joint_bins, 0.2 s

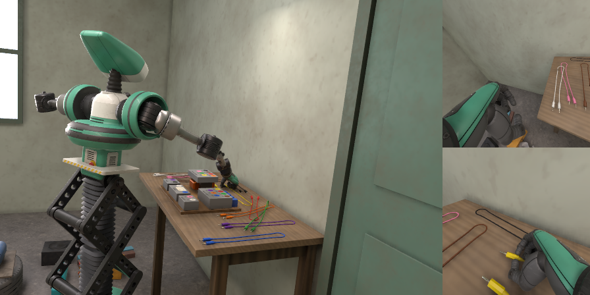R joints 66 34 -87 59 -132 26 -99, 674 -194 -3, 19 45 -87, 92 -39 0, 2, tips 18 34 107, 19 58 108, 6 43 74, -10 40 66, -22 39 60. L joints 118 100 -104 126 79 -63 49, 429 353 278, 8 -29 -95, -97 -25 0, 10, tips 18 -29 106, 18 -64 108, 6 -43 74, -10 -40 66, -21 -39 60. Torso joints 310. Base. Camera -973 -1265 545, 81 56 -16, 58 -81 9

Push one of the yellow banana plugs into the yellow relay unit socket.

128 128 128 128 128 128 128 1 129 132 124 129 124 124 128 128 127 128 128 127 128 128 127 128 128 128 128 128 128 128 27 128 128 128 128 128 128 128 128 128 128 128 128 128 128 128 128 128 128 128
